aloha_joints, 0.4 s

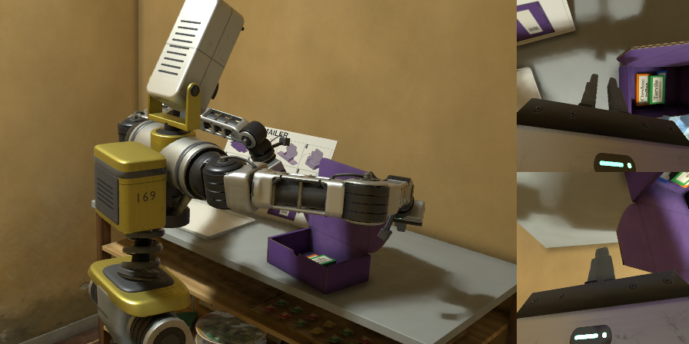R joints 100 65 -109 101 -87 31 -1, 558 -244 176, 60 44 -67, -59 81 0, 0. L joints 95 49 -99 119 -113 68 66, 473 145 156, 46 -13 -88, -18 -98 5, 19. Torso joints 429. Base. Camera -667 -1367 768, 55 79 -28, 83 -56 5
[1.664, 0.855, -1.724, 2.073, -1.980, 1.192, 1.144, 0.17, 1.744, 1.132, -1.909, 1.769, -1.518, 0.546, -0.017, 0.00, 0.429, 0.000, 0.000, 0.000]

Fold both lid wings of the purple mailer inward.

[1.580, 0.946, -1.706, 1.964, -2.137, 0.770, 0.759, 0.00, 1.743, 1.132, -1.909, 1.769, -1.519, 0.545, -0.016, 0.00, 0.429, 0.000, 0.000, 0.000]
